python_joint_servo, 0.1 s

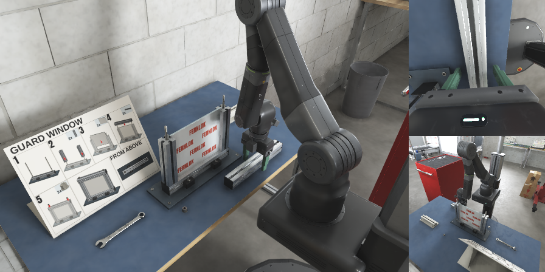R joints 11 51 120 1 9 -101, 354 -123 784, 0 0 -100, -100 2 0, 75. Torso joints 483. Base. Camera -149 688 1608, 55 -58 -60, -72 -69 1
arm.servo_j([0.192, 0.896, 2.088, 0.019, 0.156, -1.761])
arm.gripper.move(0.075)
torso.move(0.483)
base.move(0.000, 0.000, 0.000)

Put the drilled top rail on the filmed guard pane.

arm.servo_j([0.192, 0.896, 2.088, 0.019, 0.157, -1.761])
arm.gripper.move(0.035)
